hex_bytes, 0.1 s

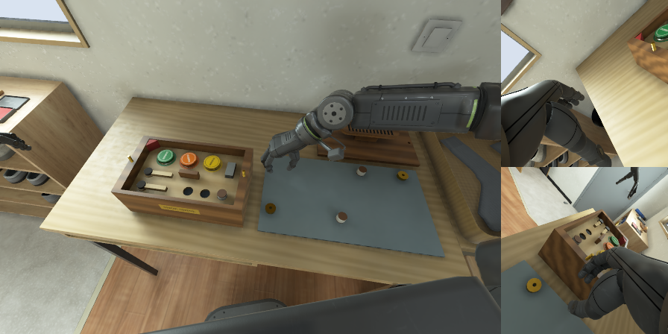R 76 467 332, 1 100 0, -100 1 -1, 35, tips 12 16 105, 19 63 106, 6 63 105, -8 33 56, -18 33 50. L -540 404 297, 0 100 0, -11 0 -99, 81, tips 13 10 103, 18 -89 104, 3 -90 105, -11 -90 102, -24 -88 86. Base. Head -9 54. Camera 1495, 0 81 58, 100 0 0

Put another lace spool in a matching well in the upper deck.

7916EC8617F88018AF90F800800800800800800800800800800800800800800800800800800800800800000800800800800800800800800800800800800800800800800800800800800
